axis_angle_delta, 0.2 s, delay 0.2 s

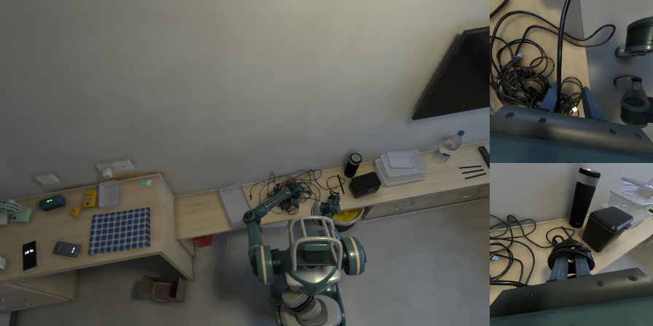R 462 -264 118, 77 -50 -39, -35 -85 39, 14. L 464 -40 101, -6 -17 -98, -95 30 0, 40. Base. Camera -318 226 1998, 51 2 -86, -8 -99 -7

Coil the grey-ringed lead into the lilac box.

right position: 0.0 0.0 0.0; rotation: 0.17 0.42 -0.89 0.1; gripper: 0.0
left position: 0.0 0.0 0.0; rotation: 0.64 0.74 -0.21 0.1
base: 0.0 0.0 0.0
